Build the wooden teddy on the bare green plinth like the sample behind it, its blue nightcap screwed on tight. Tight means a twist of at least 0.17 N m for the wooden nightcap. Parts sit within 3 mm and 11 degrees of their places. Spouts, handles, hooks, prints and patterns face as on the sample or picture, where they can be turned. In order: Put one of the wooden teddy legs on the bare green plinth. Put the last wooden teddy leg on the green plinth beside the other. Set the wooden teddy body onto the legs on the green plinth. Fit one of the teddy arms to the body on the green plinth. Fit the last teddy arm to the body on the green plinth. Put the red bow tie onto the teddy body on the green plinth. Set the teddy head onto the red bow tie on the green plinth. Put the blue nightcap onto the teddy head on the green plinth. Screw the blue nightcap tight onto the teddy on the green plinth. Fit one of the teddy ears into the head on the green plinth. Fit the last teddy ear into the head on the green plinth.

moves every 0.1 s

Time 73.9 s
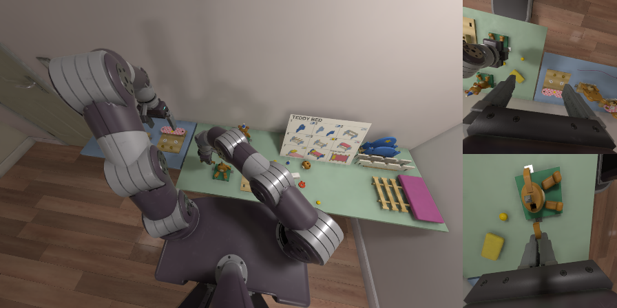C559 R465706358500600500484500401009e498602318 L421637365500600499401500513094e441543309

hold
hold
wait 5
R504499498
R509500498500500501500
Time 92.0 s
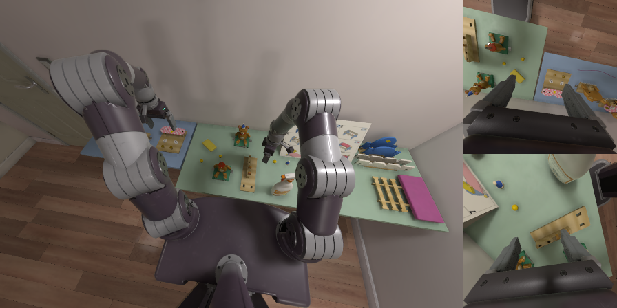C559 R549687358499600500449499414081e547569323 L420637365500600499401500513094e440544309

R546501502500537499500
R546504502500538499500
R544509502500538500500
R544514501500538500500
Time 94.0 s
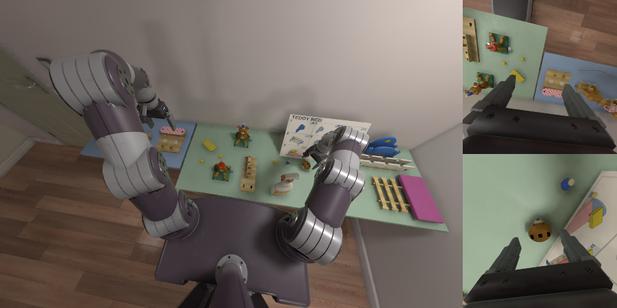C559 R617715361499600500454500589081e591605323 L420637365500600499401500513094e440543309

hold
hold
hold
R499499499
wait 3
R499503499
R499507499
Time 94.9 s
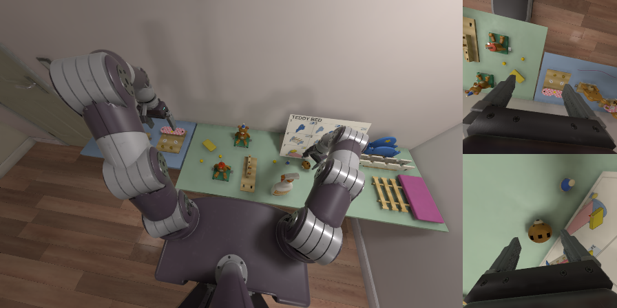C559 R616716361499600500453500589081e591605323 L420637365500600499401500513094e440543309

R500512499500501499500
R500516499
R500518499
R500516499
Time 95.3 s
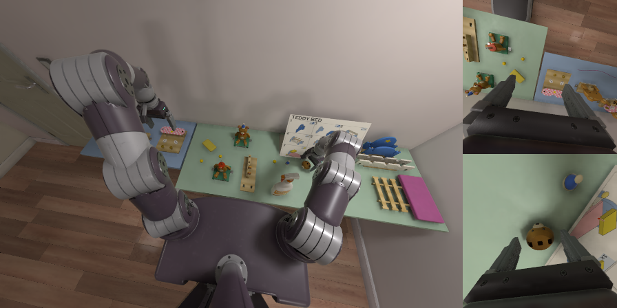C559 R617723361500600500454501589081e591612323 L420637365500600499401500513094e440543309

R500511499
R499506499501500500460
R499502499501500500460
R500500499500500500460
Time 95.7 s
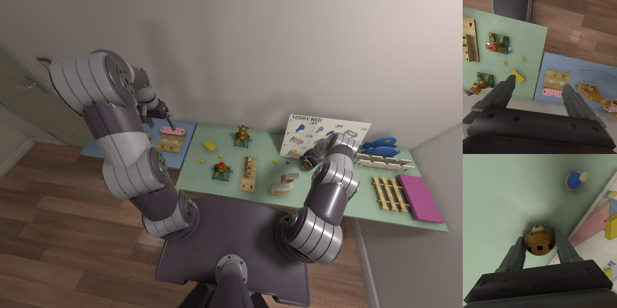C559 R616726361500600500454500589058e591615323 L420637365500600499401500513094e440543309

R500499499500500500490
R500498499500500500490
R499495499500500500490
R497490499500499500500
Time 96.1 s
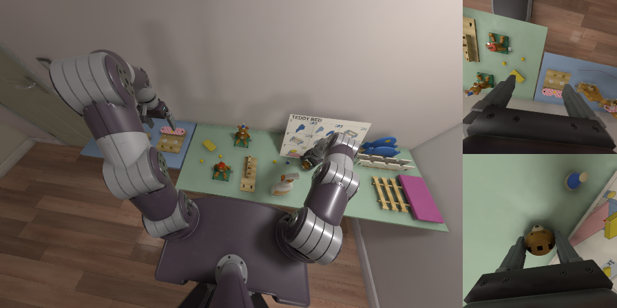C559 R616724361500600500454500589057e591614323 L420637365500600499401500513094e440543309

R489482499500495500500
R479476498500490500500
R467473498500485500500
R457473497500480500500
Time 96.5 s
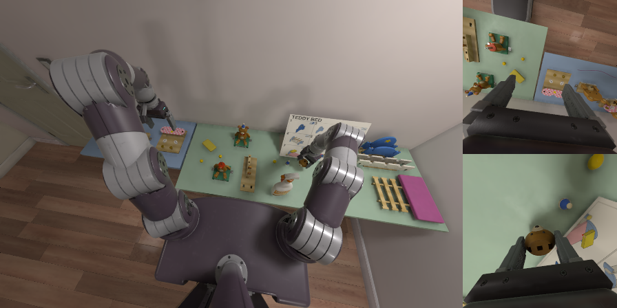C559 R606715360501600501440500580057e587603325 L420637365500600499401500513094e440543309

R451472496500477501500
R449472496499476501500
R448472496499475501500
R449472497499476501500
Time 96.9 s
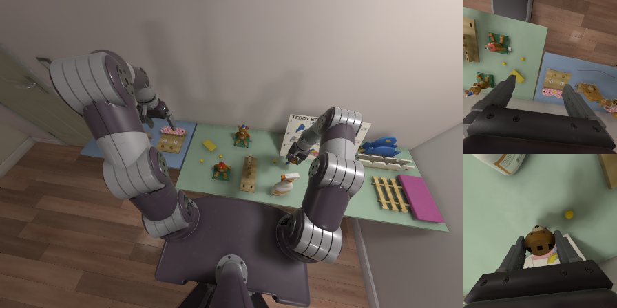C559 R586704359501600500416500555057e574587326 L420637365500600499401500513094e440543309

R450473496499476501500
R449472496500476500500
R448474496500478500500
R449476497500482501500
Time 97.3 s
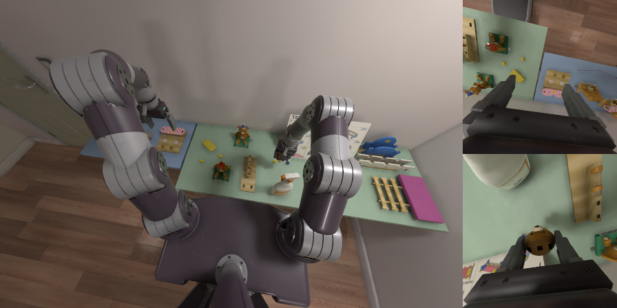C559 R565693358501600501403501525057e560576325 L420637365500600499401500513094e440544309

R447481496499487501500
R446488496499493501500
R444494496
R444498497
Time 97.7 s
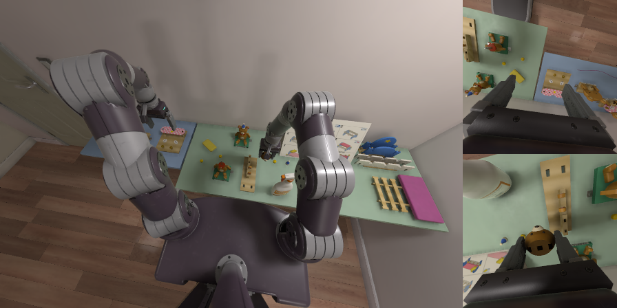C559 R542689357501600500401501517057e545571323 L420637365500600499401500513094e440544309

R443499496
R443499496e463501500 Le500501501
R443499496
R443500496
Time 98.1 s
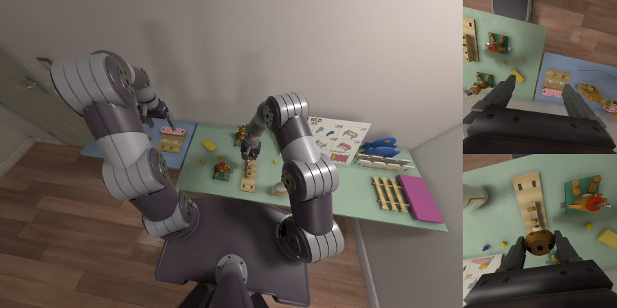C559 R519689356501600500401501517057e530571322 L420637365500600499401500513094e441544309

R445500496
R449499497
R462499497
R475499497
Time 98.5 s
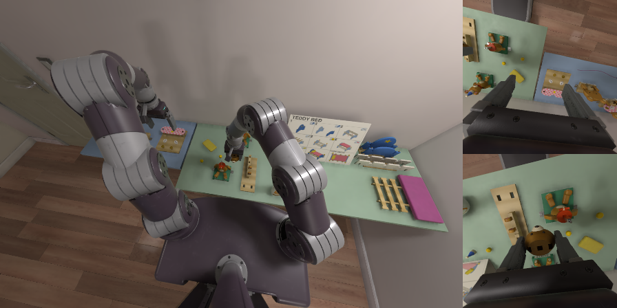C559 R501689355501600500401501517057e518574320 L420637365500600499401500513094e441544309

R488499499
hold
R500499499
hold
hold
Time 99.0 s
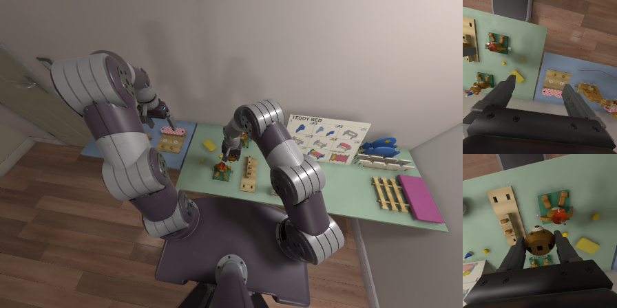C559 R498689355500600500401500517057e516574319 L420637365500600499401500513094e441544309

hold
R502499499
hold
hold
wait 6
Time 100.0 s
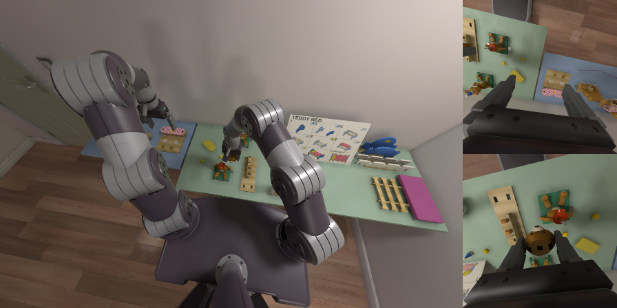C559 R498689355500600500401500517057e516574319 L420637365500600499401500513094e441544309

R498499499
R495500499
R490500498
R485500498
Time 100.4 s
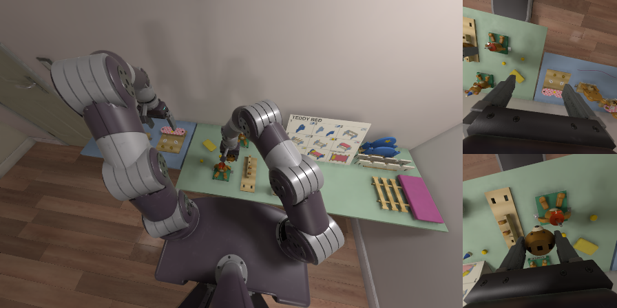C559 R495689355500600500401501517057e515575319 L420637365500600499401500513094e441544309

R481499498501499500500
R480500498
R481500497
R482500498
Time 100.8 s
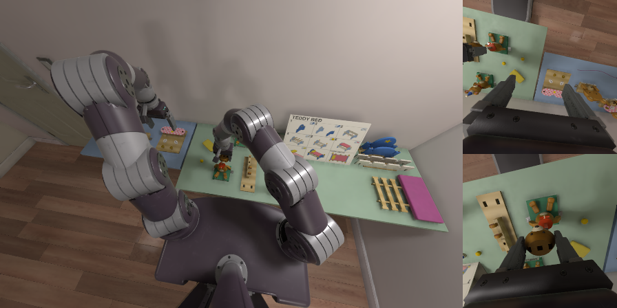C559 R487690355501600500401501516057e510577317 L420637365500600499401500513094e441544309

R488500498
R493500498
R497500499
R499501499
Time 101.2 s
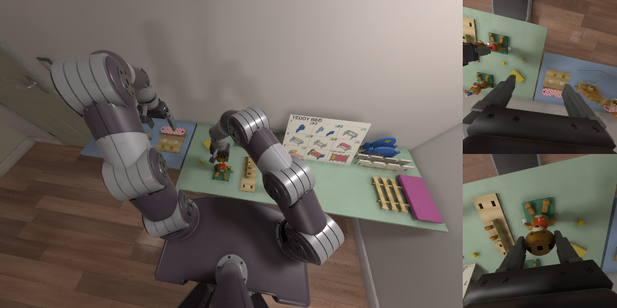C559 R484690354501600500401501516057e508579317 L420637365500600499401500513094e441544309

R500505499
R501508499
R501510499
R501510499
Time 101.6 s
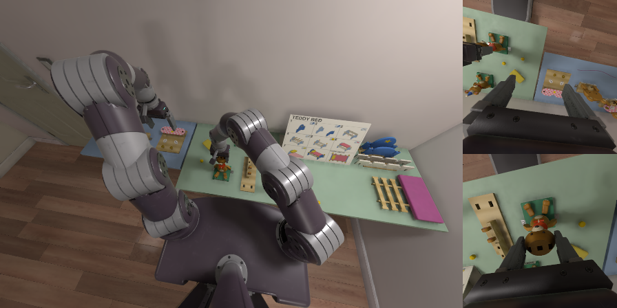C559 R484694354501600500401501516057e507581318 L420637365500600499401500513094e441544309

R501508499
R501505499
R501502499
hold
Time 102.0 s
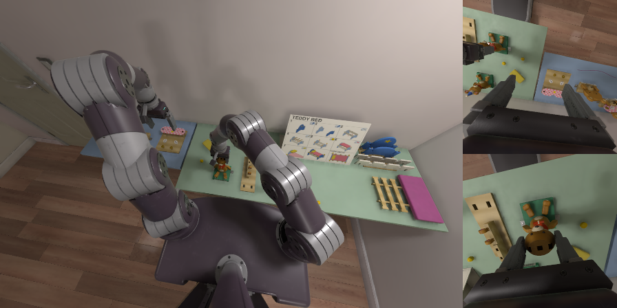C559 R484696355500600501401500516057e507583318 L420637365500600499401500513094e441544309

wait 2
R501501499
R501503499
R501506499
R501508499
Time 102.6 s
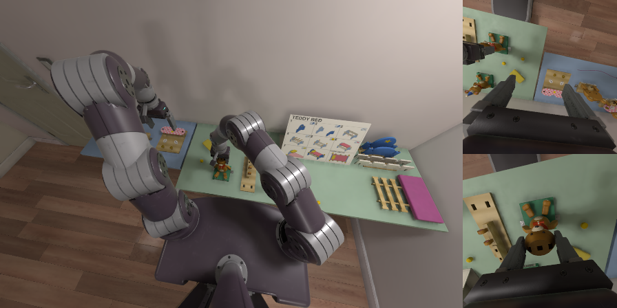C559 R484698355501600500401500516057e507585319 L420637365500600499401500513094e441544309

R501510499
R501510499
R501511499
R501510499
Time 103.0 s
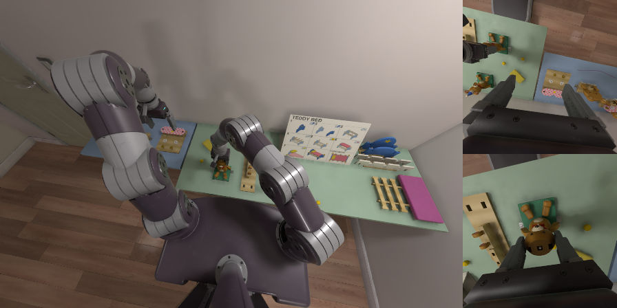C559 R484703355500600500401500516057e506589320 L420637365500600499401500513094e441544309

R501507499
R501504499
hold
R501503499500500500517
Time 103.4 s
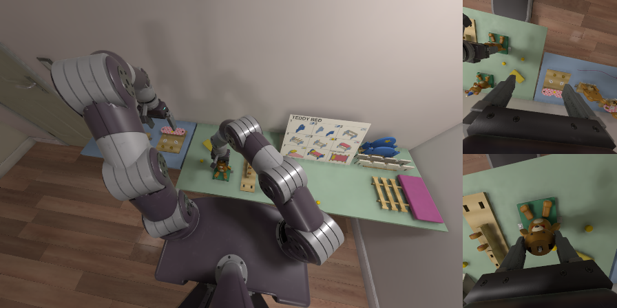C559 R484704355500600501401500516057e506590321 L420637365500600499401500513094e441544310

hold
R501501499
hold
R501497498
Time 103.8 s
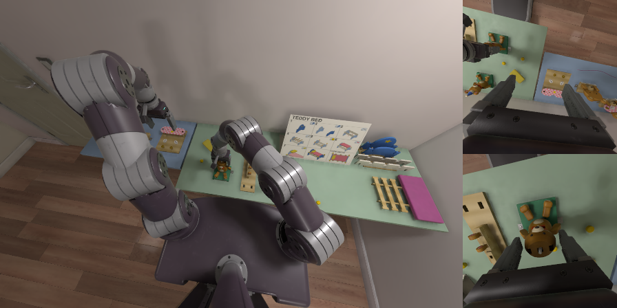C559 R484705354501600500401501516074e506591320 L420637365500600499401500513094e441544309

R501493499
R501486499
R505476500
R510469500
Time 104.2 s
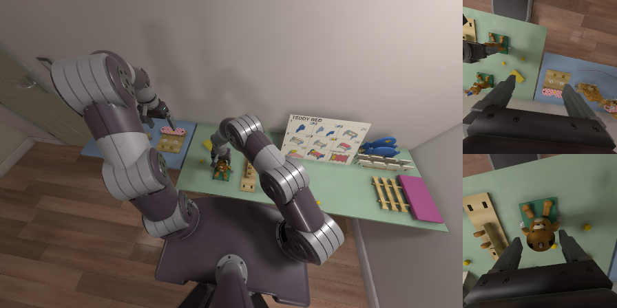C559 R485700354501600501401500516074e507586319 L420637365500600499401500513094e441544309

R522468501
R534472503500500500471
R544480504
R550488505499499500500
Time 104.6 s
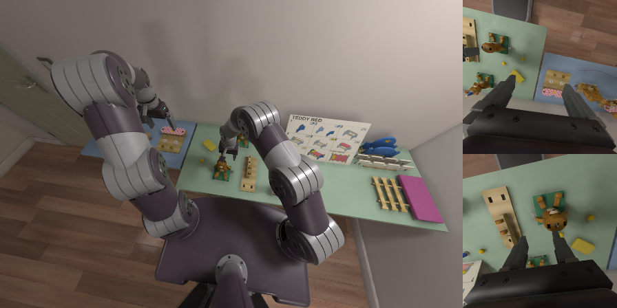C559 R497689356500600501401500516045e516575319 L421637365500600499401500513094e441544309

R554494505
R555498506
R556500505
R556500504
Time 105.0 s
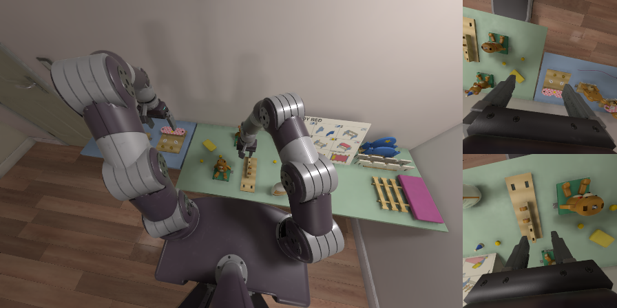C559 R519687358499600500401499515045e529571322 L420637365500600499401500513094e441544309

R555499505
R556500506
R555504505
R553509505500499499500
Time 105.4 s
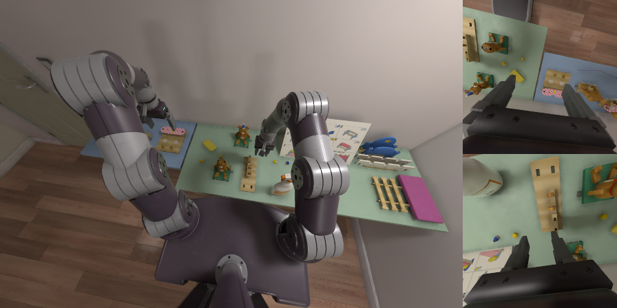C559 R541688361499600500401499515045e543571324 L420637365500600499401500513094e440544309

R551517504
R549523504
R548527504
R548528505
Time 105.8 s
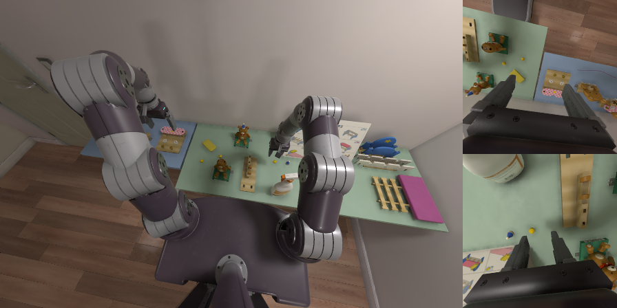C559 R561696363499600500401499514045e557579328 L420637365500600499401500513094e440544309

R547529505
R547529504
R545528504501499499500
R541525504
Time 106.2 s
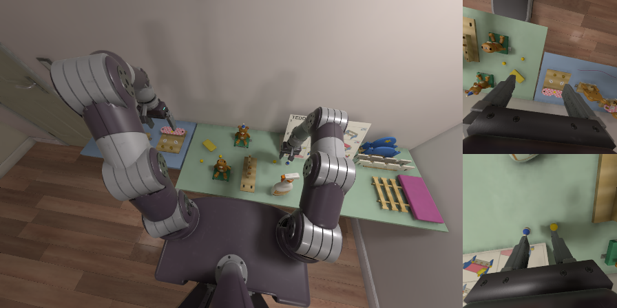C559 R580708365499600500401499514045e569592330 L420637365500600499401500513094e440544309

R531519502
R521514501
R510508500
R504505500
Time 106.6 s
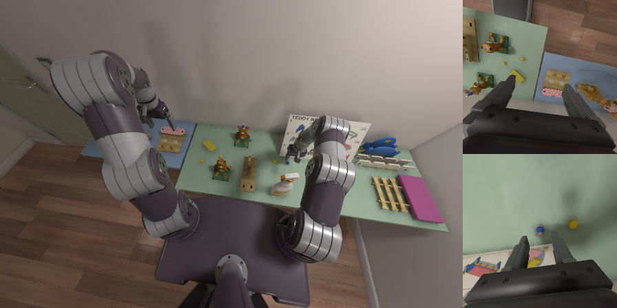C559 R589715366500600500401500513045e575599330 L420637365500600499401500513094e440544309

hold
hold
hold
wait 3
R499500500
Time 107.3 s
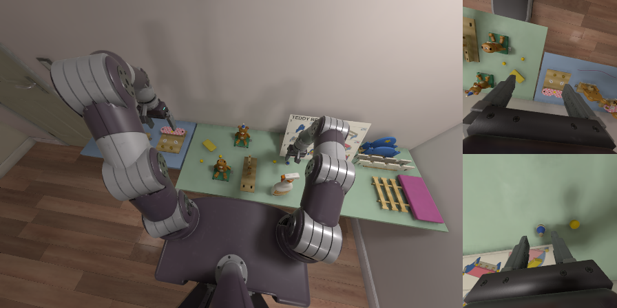C559 R590715366500600500401500513045e575600330 L420637365500600499401500513094e440544309

hold
R499499499
hold
hold
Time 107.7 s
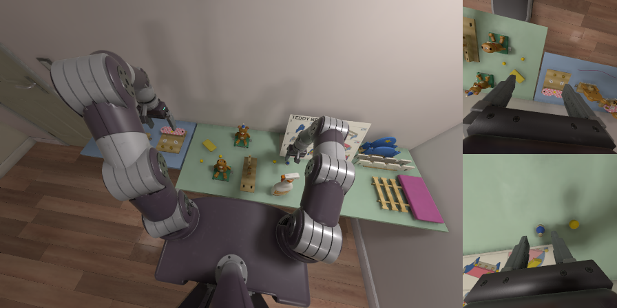C559 R589715366500600500401500513045e575600330 L420637365500600499401500513094e440544309

R500503499
R500508499
R500516499
R500521500
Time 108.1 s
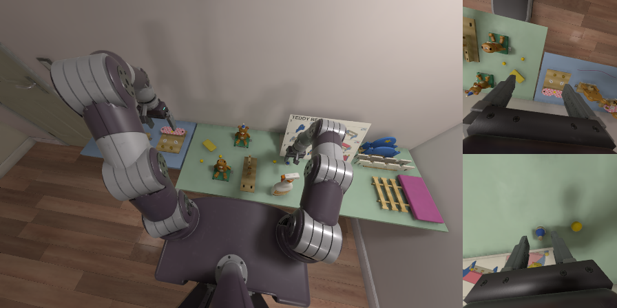C559 R589720366500600500401500513045e575603330 L420637365500600499401500513094e440544309

R500523500
R500520499
R499513498
R499507499
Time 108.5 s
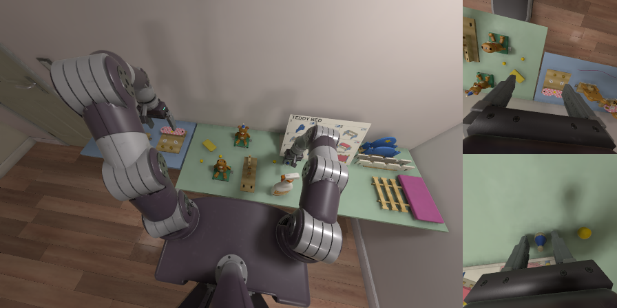C559 R589728366500600500401500513045e575611331 L420637365500600499401500513094e440544309

R500502500
R500501499500501500460
R500500499500501500460
R500500499500500500476
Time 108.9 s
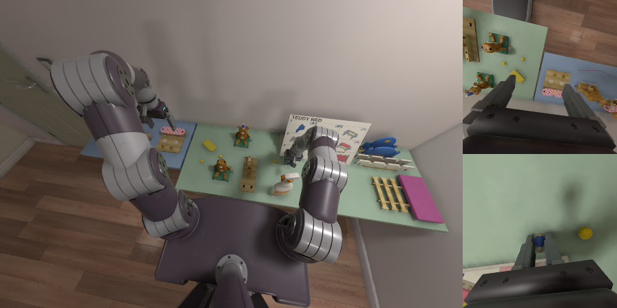C559 R589728367500600500401500514023e575613331 L420637365500600499401500513094e440544309

hold
R500499499
R500496499
R498491499500498500500
R493484498500492500500
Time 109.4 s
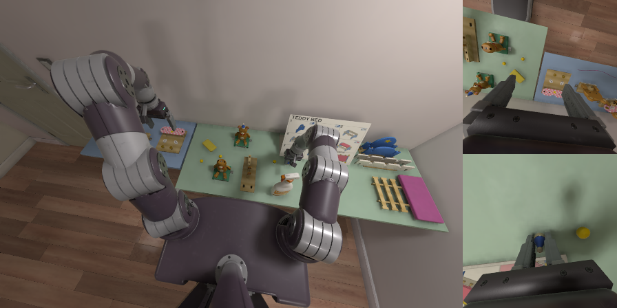C559 R589726366500600500401500511023e575611331 L420637365500600499401500513094e440544309

R487478497500485500500
R478476496500477500500
R471476495500469500500
R467477495499464500500
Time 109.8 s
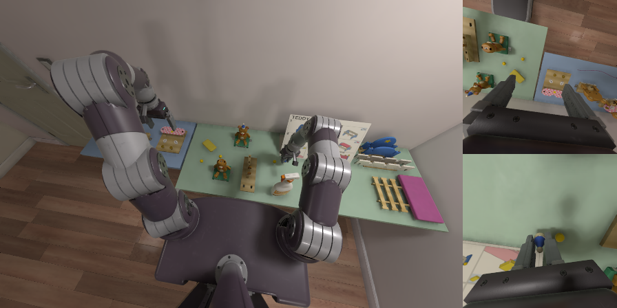C559 R579717365500600501403501475023e570600331 L420637365500600499401500513094e440544309

R466477495499463500500
R466478495499463501500
R467478495500463501500
R467478494500463500500
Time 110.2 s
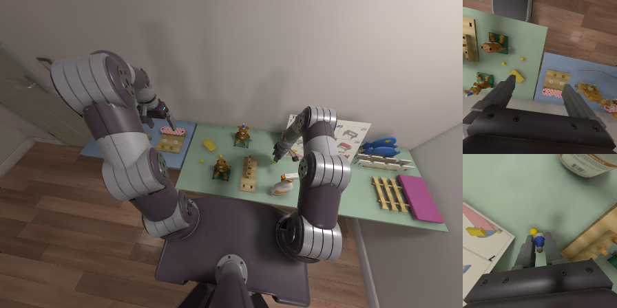C559 R565708363500600500430500429023e560590331 L420637365500600499401500513094e440544309

R466477495500463500500
R466477495499463500500
R466477495499463501500
R467478494499463501500
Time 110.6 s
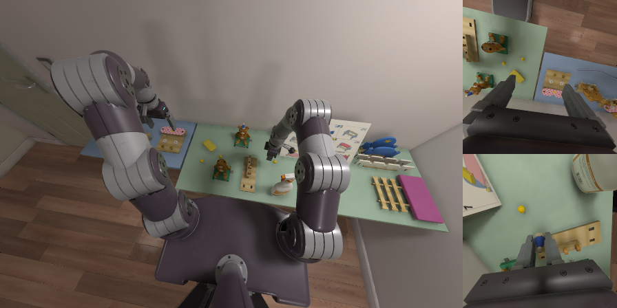C559 R551698361500600500476500403023e551581328 L420637365500600499401500513094e440544309

R466479494500462500500
R465483494500463500500
R463487494500463501500
R462493494500463501500
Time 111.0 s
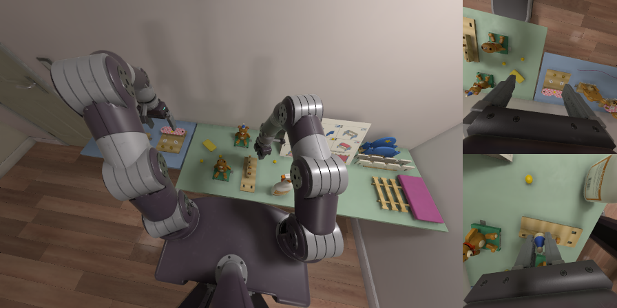C559 R536692359500600500530500405023e541574325 L420637365500600499401500513094e440544309

R461497495500463500500
R461499494500463500500
R461499494500463501500e474501499 Le500501501
R460499494500463501500
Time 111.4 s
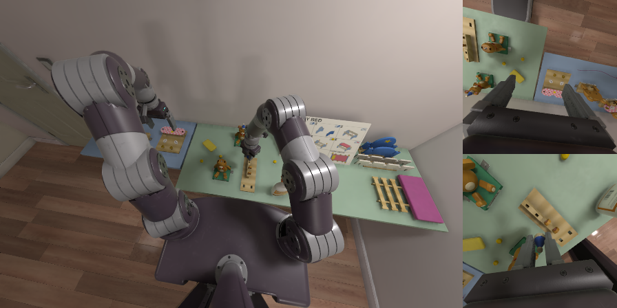C559 R520692357501600500575499434023e530574323 L420637365500600499401500513094e441544309

R461500494500464501500
R461500493500463500500
R461499494500463500500
R462499494500465501500
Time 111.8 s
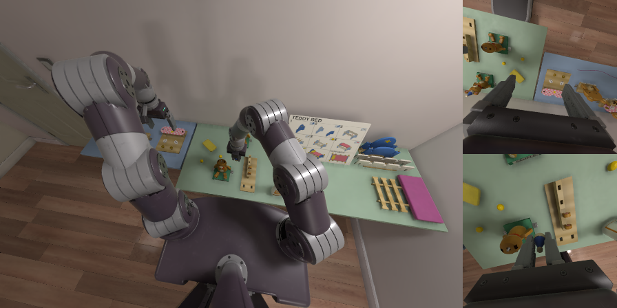C559 R503692355501600500598499482023e519576321 L420637365500600499401500513094e441544309

R466499495500468501500
R475499495500475501500
R484499497500484501500
R492500498500492501500
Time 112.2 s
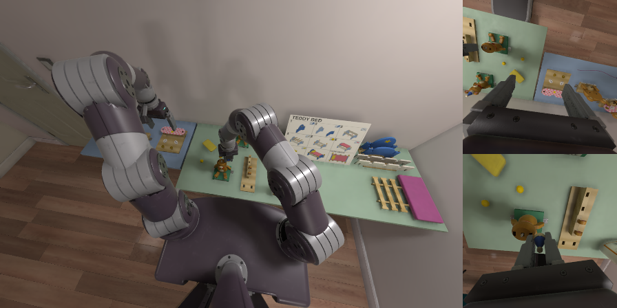C559 R493692354500600500599500514023e513578319 L420637365500600499401500513094e441544309

hold
R501499499
hold
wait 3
R502499499
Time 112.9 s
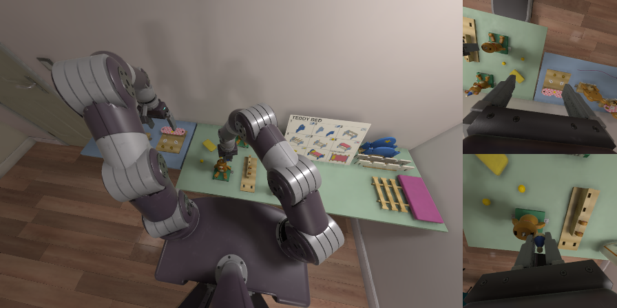C559 R493692354500600500599500514023e513578319 L420637365500600499401500513094e441544309

hold
hold
hold
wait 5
R498499499
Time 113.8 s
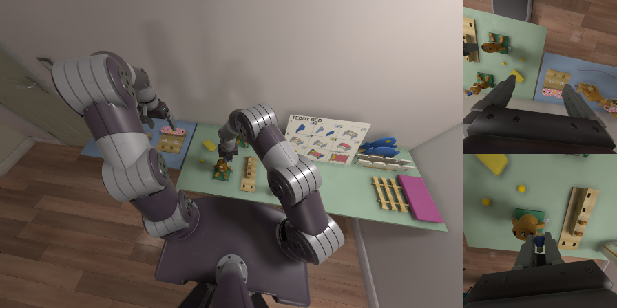C559 R493692354500600500599500514023e513578319 L420637365500600499401500513094e441544309

R495499499
R490500499
R487500499500501500500
R484500500
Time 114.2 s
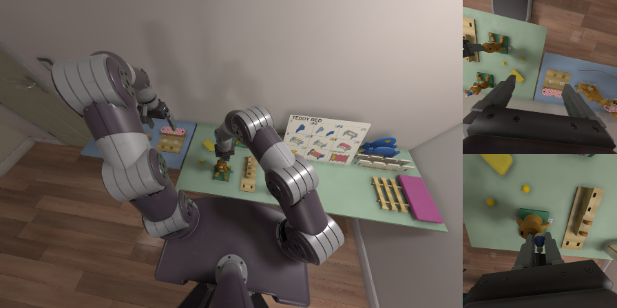C559 R488692354500600500599500513023e510579318 L420637365500600499401500513094e441544309

R485500500
R489500500500500500500
R493500499
R497501499
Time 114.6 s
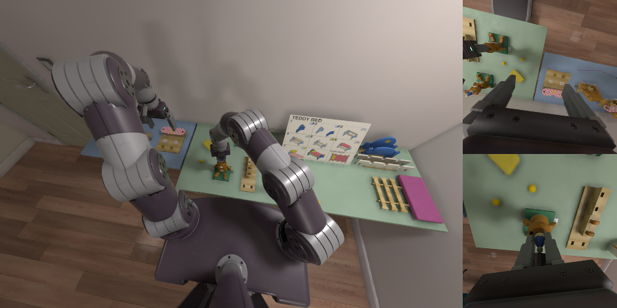C559 R484693355501600499599499513023e508581318 L420637365500600499401500513094e441544309

R499502499
R501504499
R501506499
R501506499
